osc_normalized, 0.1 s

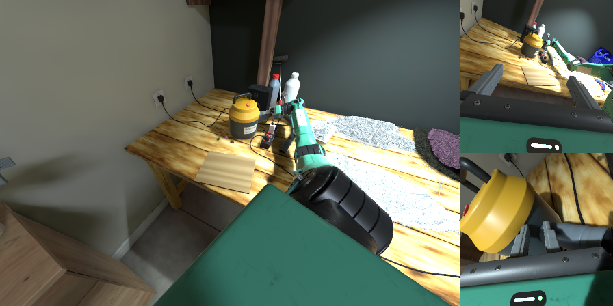R 551 -783 870, 81 50 -31, 29 -80 -53, 24. L 580 118 1104, 5 -99 -13, -96 -8 27, 110. Camera 110 -61 1348, 49 -52 -70, -72 -69 0

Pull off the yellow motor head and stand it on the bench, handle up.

[0.001, 0.005, 0.011, 0.078, 0.028, 0.002, 0.39, 0.000, 0.000, 0.000, 0.000, 0.000, 0.000, -1.00]
